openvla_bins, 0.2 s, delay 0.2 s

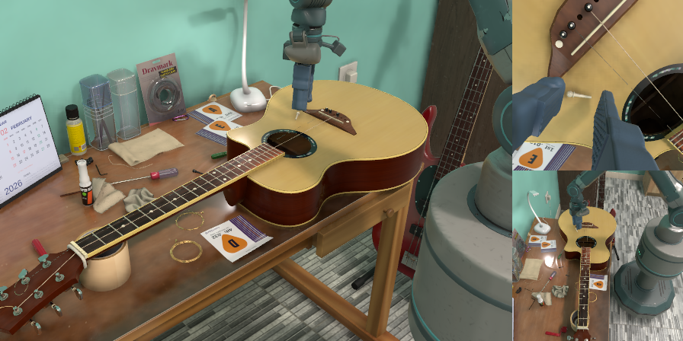R 97 -148 1396, -6 90 43, -27 40 -87, 33. Camera 786, 1 -83 -56

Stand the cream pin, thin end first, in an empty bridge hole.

124 134 134 128 122 123 94
